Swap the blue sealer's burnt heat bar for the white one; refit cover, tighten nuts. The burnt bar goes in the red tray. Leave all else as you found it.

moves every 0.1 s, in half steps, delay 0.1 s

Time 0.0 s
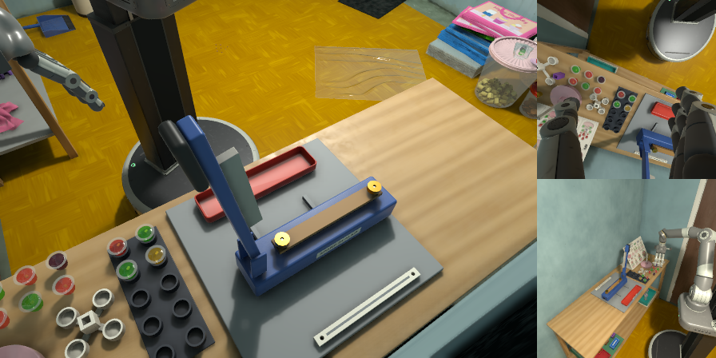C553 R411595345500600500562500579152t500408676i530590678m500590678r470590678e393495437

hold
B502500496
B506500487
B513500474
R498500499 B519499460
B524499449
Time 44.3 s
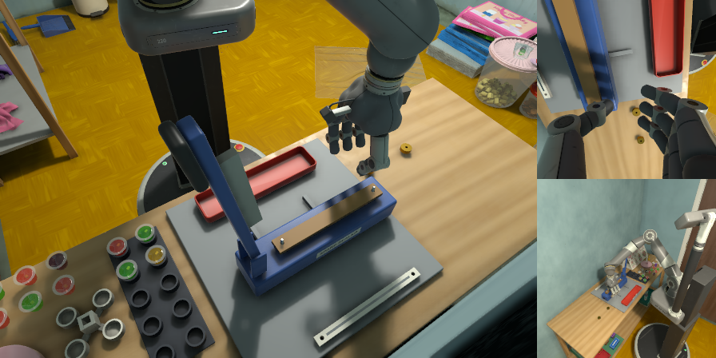C553 R543636362497600501465498594043t500466676i530532678m500532678r470532678e465513371

R422494428499480497500
R427494429499482497500e431502493
R442494431501484498500
R458496434500488500500
R485498444500494500500
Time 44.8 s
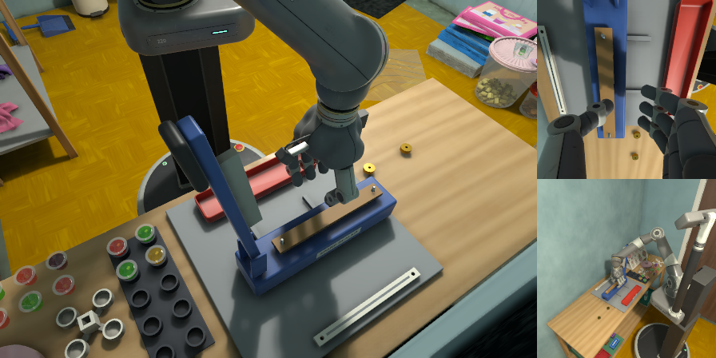C553 R525634345499600501450498586043t500466676i530532678m500532678r470532678e446513368

R508498453
R517500466
R514500478
hold
hold
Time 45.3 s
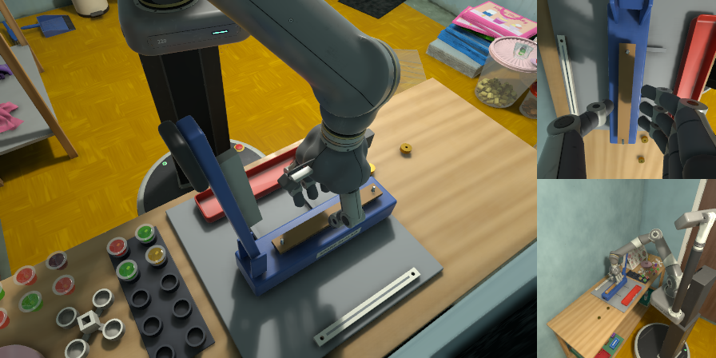C553 R526634333499600502447498585043t500466676i530532678m500532678r470532678e447516366

R500500500
hold
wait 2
R511512505
R521524511
R523534512
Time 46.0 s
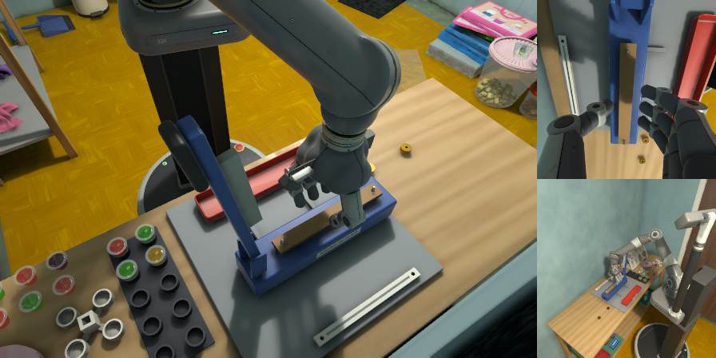C553 R526634333499600501448498585043t500466676i530532678m500532678r470532678e448517365

R515538509
R510534506498498499500
R503528502
R502520501
R500514500
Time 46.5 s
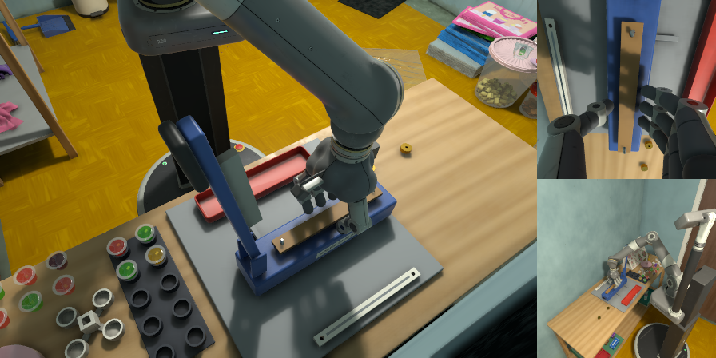C553 R531644335499600501447499585043t500466676i530532678m500532678r470532678e453522363

hold
hold
hold
Rt500508500i500492500m500492500r500492500
Rt500501500i500499500m500499500r500499500
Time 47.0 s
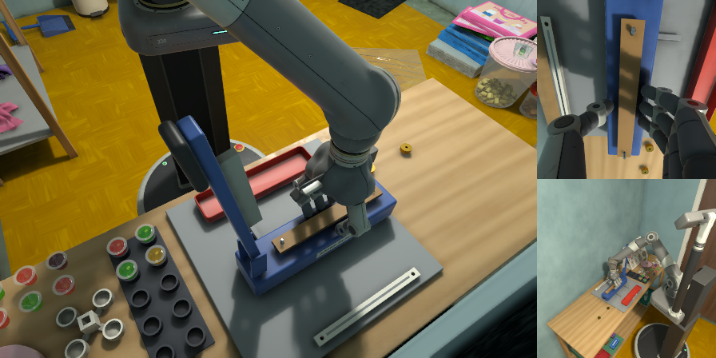C553 R531646335499600501447499585043t500466676i530532678m500532678r470532678e453523362

Rt500506498i500497499m500497499r500497499
Rt500505500i500495500m500495500r500495500
Rt500504500i500496500m500495500r500496500
Rt500503501i500496501r500496501
Rt500503501i500501500m500501500r500496500
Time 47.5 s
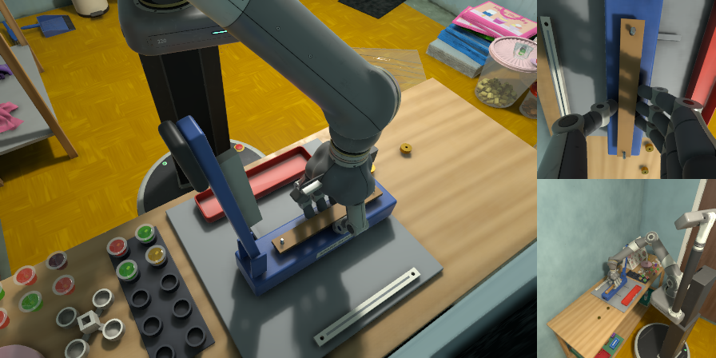C553 R530646335499600501447499585029t500473675i530526678m500526678r470526678e453523362

Rt500503499i500498499m500498499r500498499
Rt500508497i500495498m500495498r500496498
Rt500511496i500492498m500493498r500494498
R500498500i500493498
R500492500t500511496i500492498m500493498r500493498
R500486500
R500480500e493494503
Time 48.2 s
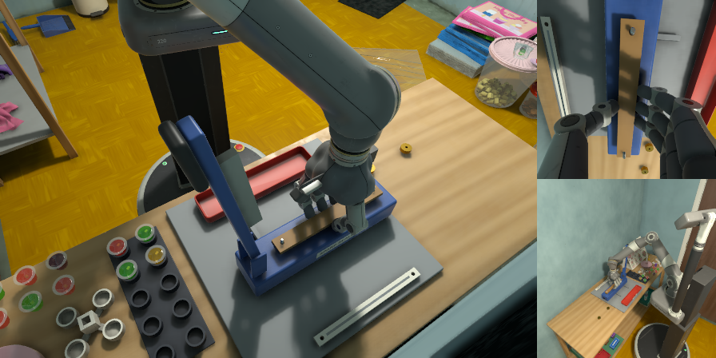C553 R530646335499600501447499585026t500476675i530524678m500524677r470524678e453522362

R500476500e493492503
R500474500e496488507
R496472507e494484510
R487472520
R475478541
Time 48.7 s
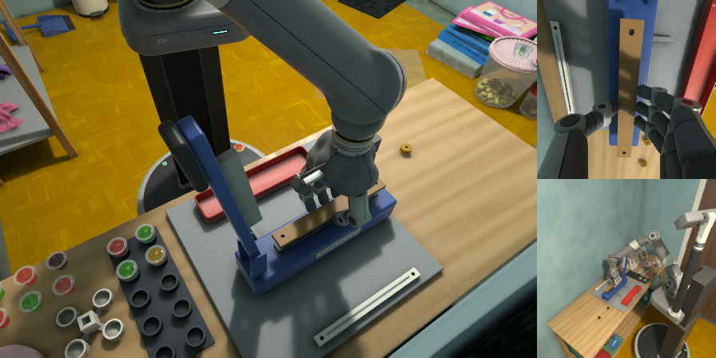C553 R530639336499600501447499585025t500476675i530524678m500524677r470524678e451519364

R466490563
R477496580
R508498585
R544500581
R570500569502500501500e556508497
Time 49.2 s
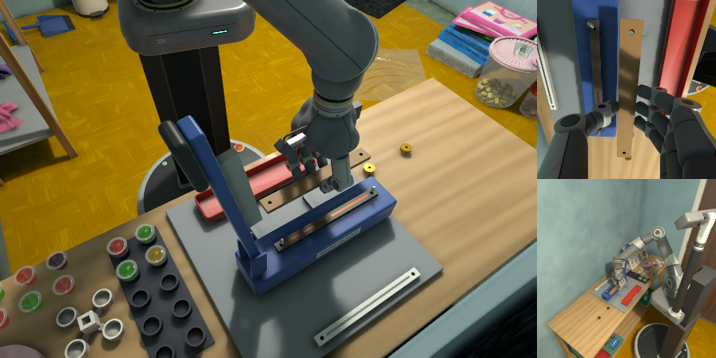C553 R526636353500600500447500585025t500476675i530524678m500524677r470524678e447510371

R584500559e565518493
R586500555e572518498
R585500557e572516502
R585500557e572518505
R584500554e572520509
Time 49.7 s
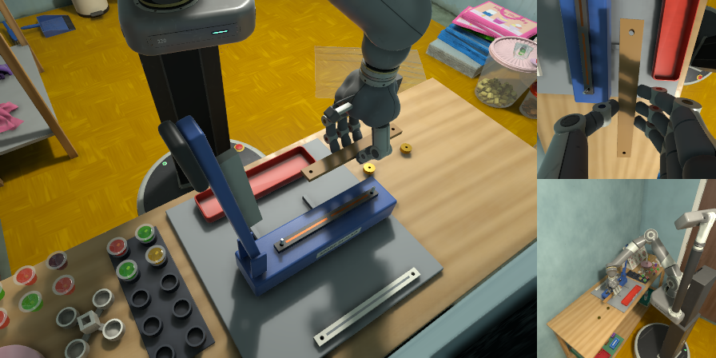C553 R547636371499600501447499585025t500476675i530524678m500524677r470524678e465513371

R585500557e572520514
R581508555e573526515
R577524550e574534513
R560546540e565544505
R533568523
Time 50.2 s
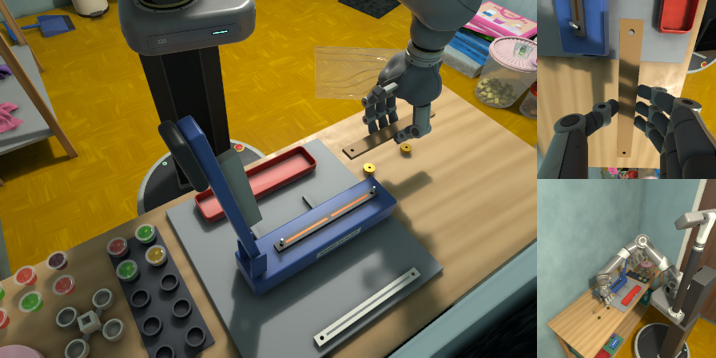C553 R570639386499600501447498585025t500476675i530524678m500524677r470524678e486520374

R512576507
R502570501
R498558499
R498546499
R498534499
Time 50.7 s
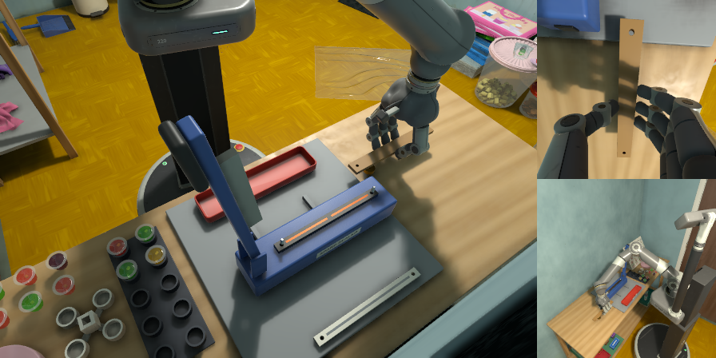C553 R575657389499600501447498585025t500476675i530524678m500524677r470524678e496532373

R500522500
R499512502
R500504500
hold
hold
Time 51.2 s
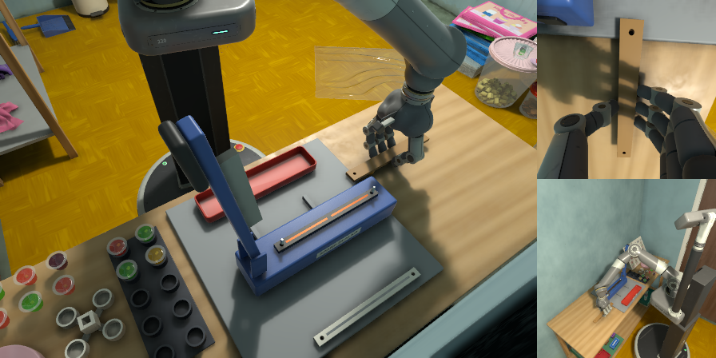C553 R575663389499600501447499585025t500476675i530524678m500524677r470524678e497535372

hold
Rt500505498i500497499m500497499r500497499
Rt500501500i500499500m500499500r500499500
Rt500499500i500502500m500502500r500502500
Rt500498500i500503500m500503500r500503500
Rt500497500i500504500m500504500r500504500
Rt500493500i500506500m500506500r500506500
Rt500493500
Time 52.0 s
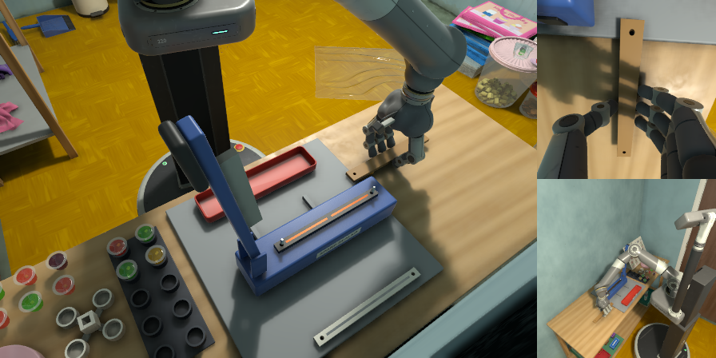C553 R575663389499600501447499585031t500473675i530527678m500527677r470527678e497535372

hold
Rt500497500
Ri500501500r500501500
R499492502
R499478502
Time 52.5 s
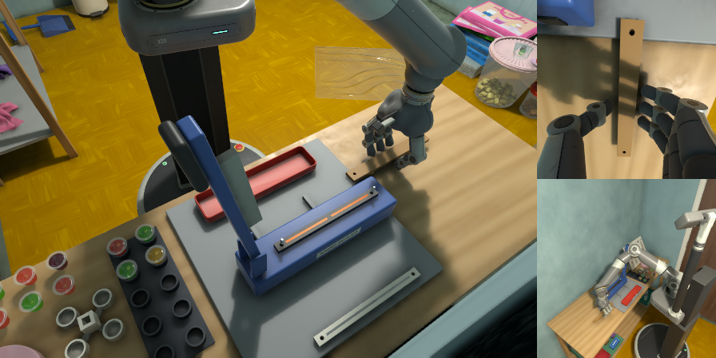C553 R575663389499600501447499585043t500466675i530532678m500532678r470532678e497535372

R498460499
R498444499e482472503
R500426500e475462506
R498412499e474452512
R491412495e468450511
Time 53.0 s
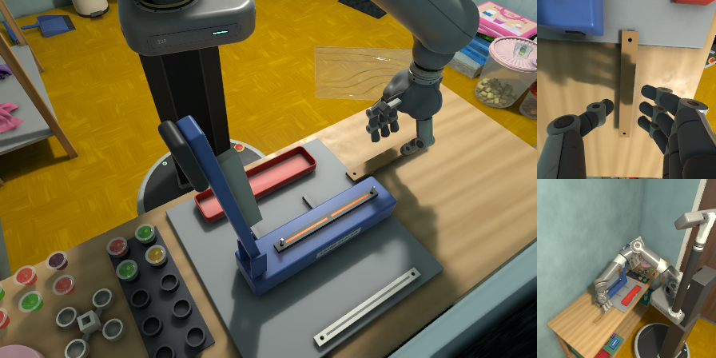C553 R575648389500600501447499585043t500466675i530532678m500532678r470532678e493528373

R474424484
R461448476
R454474472
R456492473
R464498475
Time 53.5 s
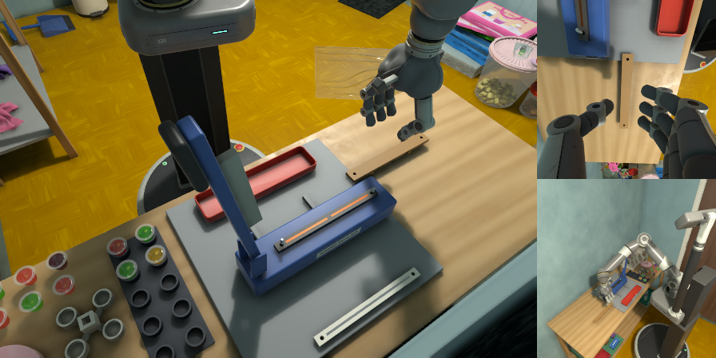C553 R566633383500600501447499585043t500466675i530532678m500532678r470532678e481516375

R474498484
R487500494
hold
hold
hold
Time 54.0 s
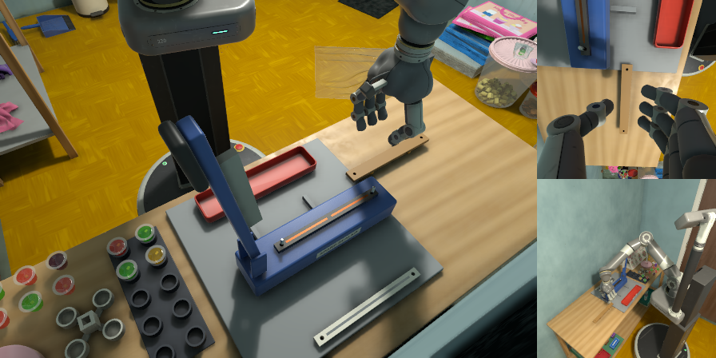C553 R561633381499600501447499585043t500466675i530532678m500532678r470532678e476514374

Rt500496502i500505502m500503502r500505502
Rt500482506i500523504m500517505r500523504
Rt500462506i500556499m500538505r500556499
Rt500449500i500571487m500545500r500572487
Rt500460496i500561480m500542495r500561480
Ri500540479m500525495r500540479
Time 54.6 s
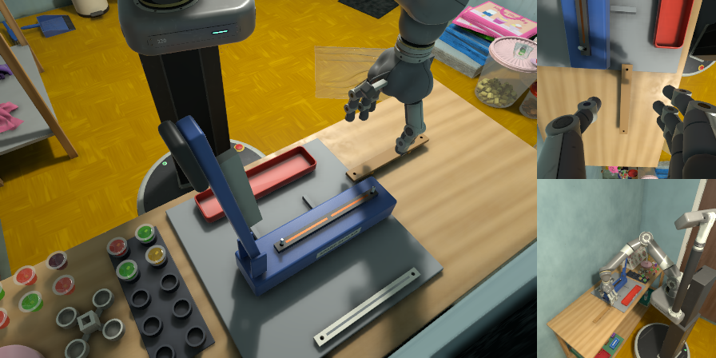C553 R561633381499600501447499585108t500435682i530582679m500566683r470583680e477514374

Rt500487496i500521486
Ri500511492r500511492
Rt500495498
R494500491t500506499m500492500
R481502474t500511499m500488499
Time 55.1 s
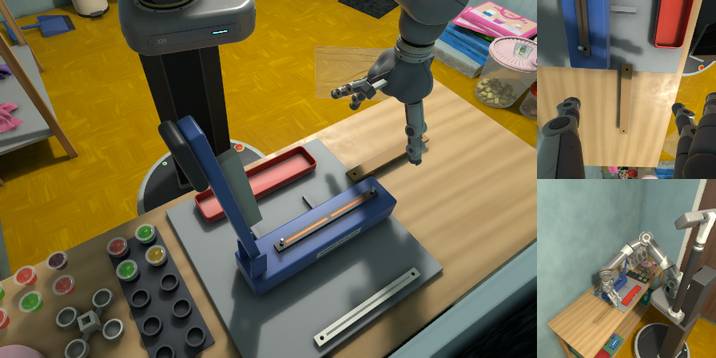C553 R561633381499600501447499585152t500408677i530625657m500590678r470624657e477514374

R469502459t500510499m500490499
R462502448t500509499m500490499
R459504444t500508500m500488500e460502485
R456504442t500507500m500488500e458504484
R454504441498500499500t500507500m500488500e458502488
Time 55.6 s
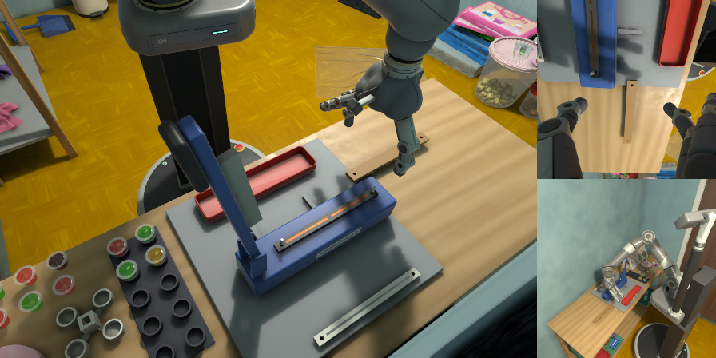C553 R553634369499600501447499585127t500422676i530625657m500573678r470625657e469514371

R455504439t500507499m500488500
R455504439t500507499m500488500
R455504439t500508499m500488500
R456506442t500508500m500488499
R458504446t500509500m500488494
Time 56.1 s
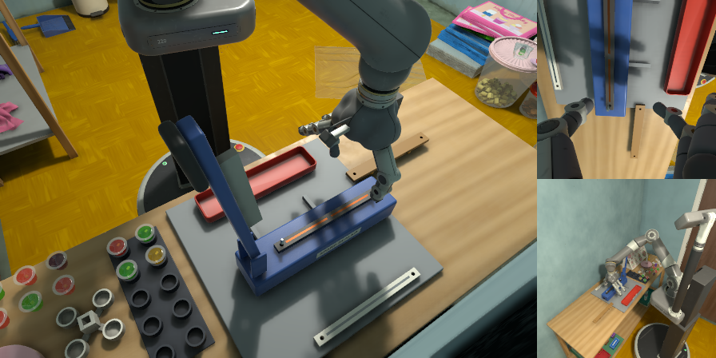C553 R542635354500600500447500585102t500432676i530625657m500556678r470625657e458515368

R462504451t500510500m500488488
R466504456497500501500t500510500m500487484
R470502461t500510500m500489488
R474500465t500510499m500489494
R477502469t500512491m500490498
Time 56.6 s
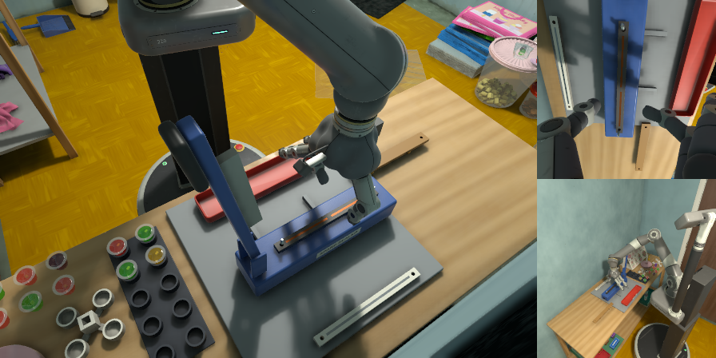C553 R531636339500600500447500585065t500445676i530625657m500534662r470625657e451516367

R480502476t500512487m500494499
R485502482t500512484m500494500
R490500486t500511489m500497500
R494500491t500509494
R498500496t500507498
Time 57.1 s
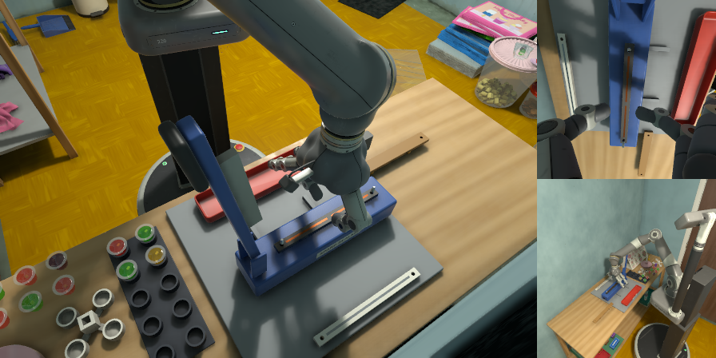C553 R526637333500600499447500585038t500463662i530625657m500524660r470625657e448516366

Rt500505500
Rt500505501
Rt500504500m500498499
Rt500505499i500497502m500494497r500497503
Rt500500499i500499500m500498500r500499500
